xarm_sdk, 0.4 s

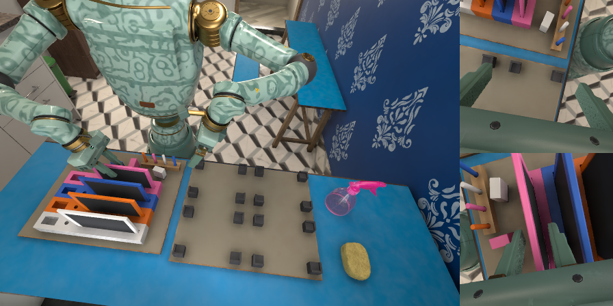R 439 -9 143, 0 41 -91, 100 -1 0, 31. L 385 246 231, 0 -41 -91, -100 -1 0, 110. Base. Camera 775 354 724, -62 -1 -79, -10 99 7
right.set_servo_cartesian([439.4, -9.2, 143.3, -179.8, -24.5, 89.6])
right.set_gripper_position(243)
left.set_servo_cartesian([384.7, 246.2, 231.2, -180.0, -24.5, -89.6])
left.set_gripper_position(850)
base.move(0.0, 0.0, 0.0)

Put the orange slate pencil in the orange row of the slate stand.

right.set_servo_cartesian([411.3, 0.8, 188.9, -181.3, -22.9, 90.2])
left.set_servo_cartesian([384.9, 246.2, 231.5, -180.0, -24.5, -89.6])
base.move(0.0, 0.1, 0.0)
